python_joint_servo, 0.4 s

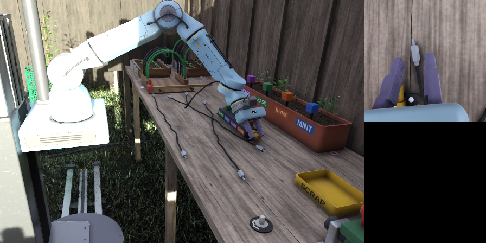R joints 5 58 -23 86 -60 30 -76, 645 -320 54, 14 -69 -71, -98 -18 -2, 29. Torso joints 530. Base. Camera 159 -1092 448, 27 89 -37, 96 -28 3
arm.servo_j([0.079, 1.012, -0.406, 1.502, -1.044, 0.530, -1.334])
arm.gripper.move(0.029)
torso.move(0.530)
base.move(0.000, 0.000, 0.000)

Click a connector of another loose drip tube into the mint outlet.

arm.servo_j([0.085, 1.029, -0.404, 1.484, -1.043, 0.530, -1.332])
